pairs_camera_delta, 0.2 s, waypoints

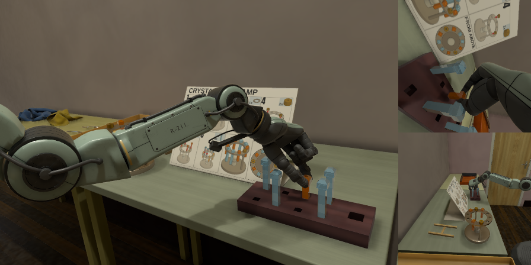R 244 103 667, 56 82 -11, 58 -29 76, 5, tips 20 38 148, 22 73 150, 8 52 85, -13 48 76. Base. Camera 397, -9 -95 -29

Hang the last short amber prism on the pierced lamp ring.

position x=+0 y=+0 z=+0 grip=-5 thumb thumb_x=+1 thumb_y=+8 thumb_z=-2 index index_x=+1 index_y=-8 index_z=-2 middle middle_x=+0 middle_y=+0 middle_z=-3 ring ring_x=+0 ring_y=+0 ring_z=-3 | base forward=+0 left=+0 turn_left=+0.0
